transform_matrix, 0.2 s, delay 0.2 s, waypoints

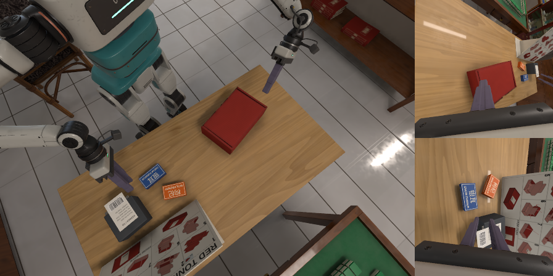R 390 -414 891, 47 -17 -86, 76 -42 50, 30. L 602 198 913, 5 -65 -76, -15 -76 63, 0. Base. Camera 669 -307 1600, -20 27 -94, 82 58 -1
right matrix: 0.450 0.758 0.472 0.390 0.890 -0.422 -0.173 -0.414 0.068 0.498 -0.864 0.891; gripper: 0.030
left matrix: 0.988 -0.147 0.054 0.602 -0.077 -0.758 -0.647 0.198 0.137 0.635 -0.760 0.913; gripper: 0.000
base: 0.000 0.000 0.000

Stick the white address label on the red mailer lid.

right matrix: 0.280 0.792 0.542 0.348 0.960 -0.235 -0.152 -0.483 0.007 0.563 -0.826 0.882
left matrix: 0.988 -0.147 0.055 0.602 -0.077 -0.759 -0.646 0.198 0.137 0.634 -0.761 0.913
base: 0.000 0.000 -0.001
